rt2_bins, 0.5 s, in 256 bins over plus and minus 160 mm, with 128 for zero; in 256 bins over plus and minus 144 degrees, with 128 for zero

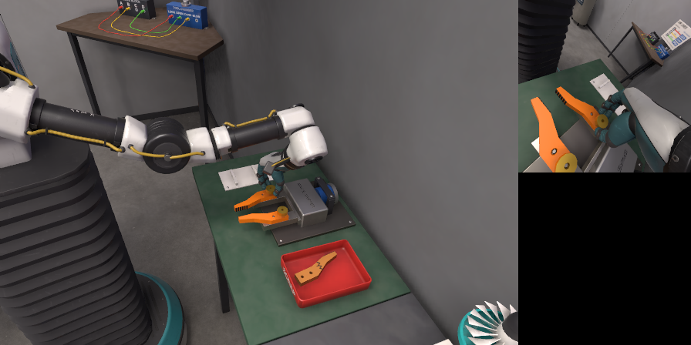R 560 -268 77, 0 0 -100, -19 98 0, 26, tips 15 26 124, 24 66 126, 6 67 125, -10 40 66, -21 39 60. Base. Camera 180 -894 751, 37 67 -65, 88 -47 1

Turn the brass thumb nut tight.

0 128 128 128 128 128 120 233 129 131 127 129 124 128 128 125 128 128 128 128 128 128 128 128 128 128
